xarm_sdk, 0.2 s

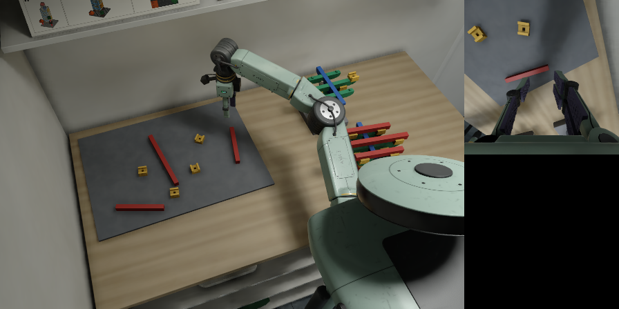R 835 141 161, -3 -4 -100, 87 -49 0, 45. Base. Camera -94 456 1250, 55 -20 -81, -32 -95 1
arm.set_servo_cartesian([834.8, 140.6, 160.5, -179.8, 2.8, 61.0])
arm.set_gripper_position(315)
base.move(0.0, 0.0, 0.0)

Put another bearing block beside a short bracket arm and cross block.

arm.set_servo_cartesian([837.7, 193.7, 134.5, -179.8, 1.2, 57.5])
base.move(0.0, 0.3, 0.0)
